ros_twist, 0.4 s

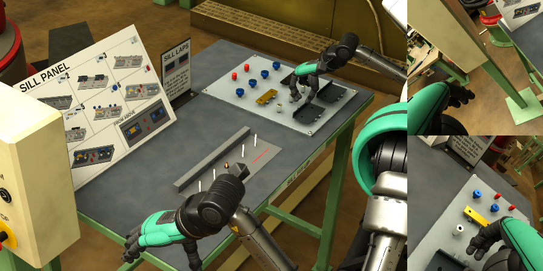R 420 -387 54, 0 1 -100, 99 -17 0, 17, tips 15 31 124, 24 63 126, 6 63 125, -10 40 66, -22 39 59. L 352 481 229, 0 0 -100, -100 0 0, 96, tips 15 12 123, 21 -106 124, 4 -106 125, -13 -107 122, -28 -104 102. Base. Camera -46 1108 1029, 38 -72 -59, -88 -47 1

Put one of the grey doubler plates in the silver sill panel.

right_twist: {linear: {x: 0.000, y: 0.000, z: -0.008}, angular: {x: 0.00, y: 0.00, z: 0.00}}
right_gripper: {position: 0.019}
right_thumb: {thumb_x: 0.000, thumb_y: 0.000, thumb_z: 0.000}
right_index: {index_x: 0.000, index_y: 0.000, index_z: 0.000}
right_middle: {middle_x: 0.000, middle_y: 0.000, middle_z: 0.000}
right_ring: {ring_x: 0.000, ring_y: 0.000, ring_z: 0.000}
right_little: {little_x: 0.000, little_y: 0.000, little_z: 0.000}
left_twist: {linear: {x: 0.000, y: 0.000, z: 0.000}, angular: {x: 0.00, y: 0.00, z: 0.00}}
left_gripper: {position: 0.096}
left_thumb: {thumb_x: 0.000, thumb_y: 0.000, thumb_z: 0.000}
left_index: {index_x: 0.000, index_y: 0.000, index_z: 0.000}
left_middle: {middle_x: 0.000, middle_y: 0.000, middle_z: 0.000}
left_ring: {ring_x: 0.000, ring_y: 0.000, ring_z: 0.000}
left_little: {little_x: 0.000, little_y: 0.000, little_z: 0.000}
cmd_vel: {linear: {x: 0.000, y: 0.000}, angular: {z: 0.000}}
